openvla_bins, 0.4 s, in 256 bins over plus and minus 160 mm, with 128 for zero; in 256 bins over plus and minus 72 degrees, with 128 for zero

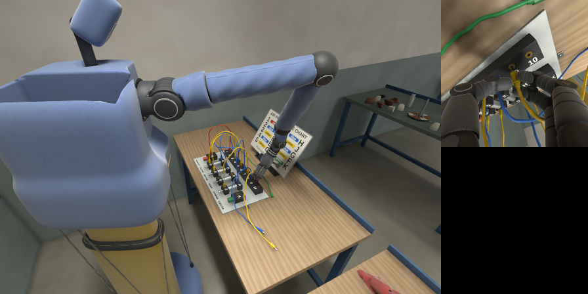R 207 180 1334, -46 78 41, -26 33 -91, 2, tips 0 -15 159, 15 13 163, -15 7 159. Base. Camera 1847, -2 -82 -57

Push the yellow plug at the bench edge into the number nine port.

128 131 131 128 128 128 0 128 128 128 128 128 128 128 128 128 128 128 128
